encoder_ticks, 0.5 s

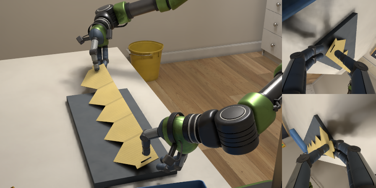R joints 28 21 50 85 -86 83, 596 -261 77, 23 66 -71, -49 -55 -67, 0, tips 0 -7 144, 12 8 146, -12 7 146. L joints 26 13 65 78 -73 97, 587 261 62, 25 -54 -80, 69 -48 54, 26, tips 0 22 146, 12 -21 146, -12 -21 146. Torso joints 728. Base. Camera 877 1019 622, -29 -85 -44, -95 32 0
2367,2291,2616,3010,1069,2992,0,0,-7,144,12,8,146,-12,7,146,2345,2191,2790,2933,1223,3149,26,0,22,146,12,-21,146,-12,-21,146,728,0,0,2048

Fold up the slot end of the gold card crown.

2367,2290,2617,3009,1069,2993,0,0,0,141,12,1,143,-12,0,143,2311,2209,2752,2945,1260,3135,27,0,23,146,12,-22,147,-12,-22,147,728,0,0,2048
